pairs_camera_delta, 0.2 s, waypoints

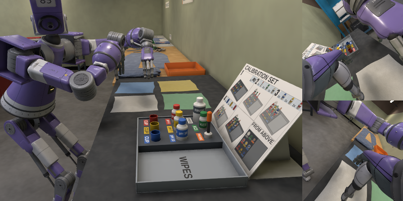R -179 -135 1218, 3 94 35, -8 -35 93, 96, tips 15 -12 123, 21 106 124, 4 107 125, -12 107 122. L -29 -145 1228, 3 93 36, -9 -35 93, 96, tips 15 12 123, 21 -105 125, 4 -106 125, -13 -107 122. Base. Camera 480, -3 -93 -36

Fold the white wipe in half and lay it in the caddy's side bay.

R: position x=+0 y=+0 z=-1 grip=-1 thumb thumb_x=+0 thumb_y=+1 thumb_z=+1 index index_x=+0 index_y=-1 index_z=+0 middle middle_x=+0 middle_y=+0 middle_z=+0 ring ring_x=+0 ring_y=+0 ring_z=+0 | L: position x=+0 y=+0 z=-1 thumb thumb_x=+0 thumb_y=-1 thumb_z=+0 index index_x=+0 index_y=-2 index_z=-1 middle middle_x=+0 middle_y=+0 middle_z=+0 ring ring_x=+0 ring_y=+0 ring_z=+0 | base forward=-5 left=+18 turn_left=-0.9
